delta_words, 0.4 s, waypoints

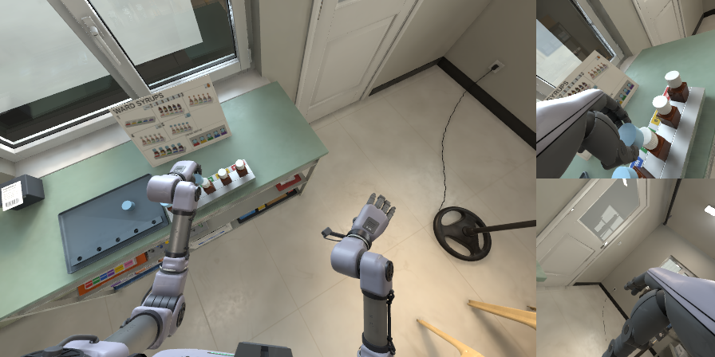R 326 671 142, 42 85 33, 49 -52 70, 96, tips 15 -12 123, 26 105 124, 5 106 125, -16 106 122, -40 102 103. L -277 739 287, -1 100 2, -3 2 -100, 34, tips 15 -22 124, 23 -71 125, 5 -71 125, -12 -42 56, -28 -40 51. Base. Camera 916, 0 93 36, 100 0 0

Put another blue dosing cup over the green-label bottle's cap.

R right 0 tipaway 0t500500500i500500500r500500500 L right 16 down 19 away 4 tipaway 1 tipleft 1 close 15t501486497i499506499m500508498r500500500l500500501 B500500500
